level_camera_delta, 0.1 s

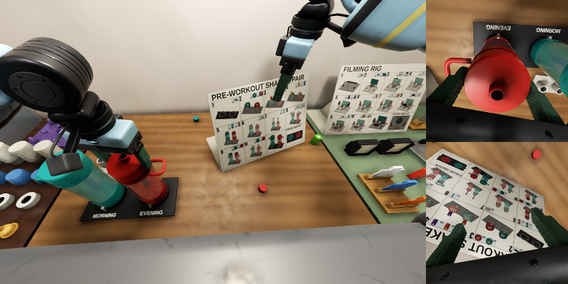R 198 211 374, 0 100 0, -52 0 -85, 98. L -203 295 179, 0 100 0, -99 0 12, 85. Base. Camera 517, 0 77 63, 100 0 0

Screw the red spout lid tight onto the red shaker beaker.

R500500500 L500501500500554500491 B500500500
